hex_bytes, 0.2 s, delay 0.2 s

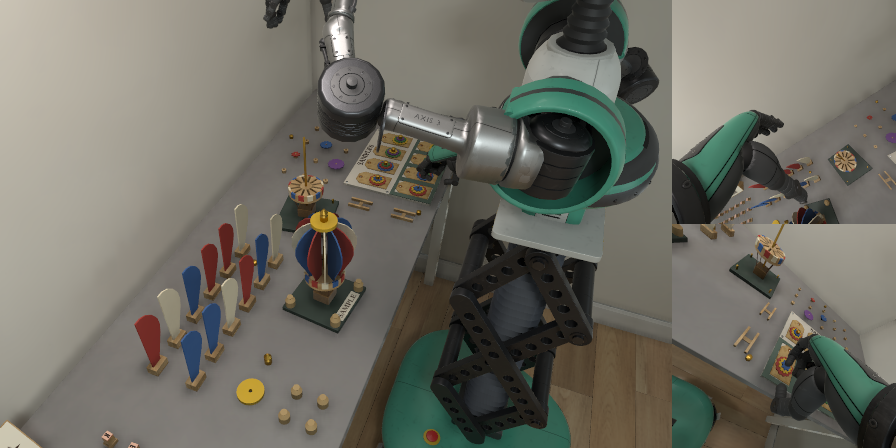R 271 901 1144, 1 100 0, -93 1 37, 17, tips 16 24 107, 17 69 108, 6 44 74, -10 40 66, -21 39 59. L -57 433 1042, 0 100 0, 93 0 -37, 96, tips 15 12 123, 21 -106 124, 4 -106 125, -13 -107 122, -28 -104 102. Base. Camera 975, 0 68 74, 100 0 0

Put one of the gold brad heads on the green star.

9478848EF7E881296DDF28008008007FE7DD8008008008007F47FF8078008008008008008008008008000008008008008008008008008008008008008008008008007FF7FA7FF
